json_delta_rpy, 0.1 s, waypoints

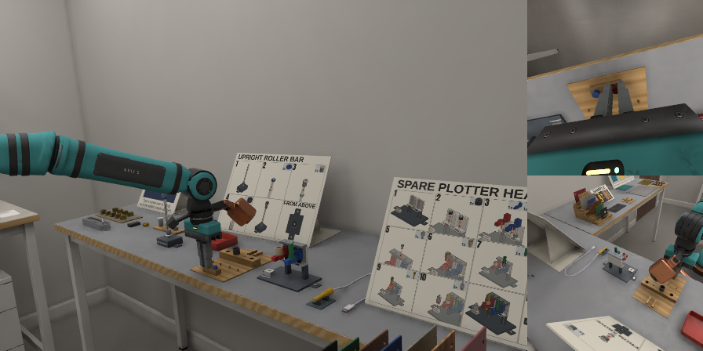R 689 46 31, 0 0 -100, -28 96 0, 11. Camera 286 -1141 491, 45 88 -18, 88 -46 -8

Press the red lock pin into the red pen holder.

{"arm": {"position": {"x": 1.1, "y": -1.9, "z": 42.4}, "rotation": {"roll": 0.0, "pitch": -0.1, "yaw": 0.5}, "grip": 0.00}}
